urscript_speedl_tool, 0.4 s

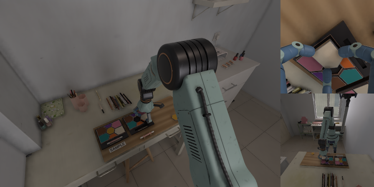R 29 660 496, 0 100 1, -63 0 -78, 46, tips 0 -32 134, 26 15 133, -27 15 133. Base. Camera 1447, 0 68 73, 100 0 0

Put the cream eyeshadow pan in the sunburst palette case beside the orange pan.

speedl(in_tool([0.002, -0.001, 0.028, 0.00, 0.00, 0.01]), a=5)
rq_move(199)
set_thumb([0.000, 0.000, 0.000])
set_index([0.000, 0.000, 0.000])
set_middle([0.000, 0.000, 0.000])
set_base([0.000, 0.000, 0.000])
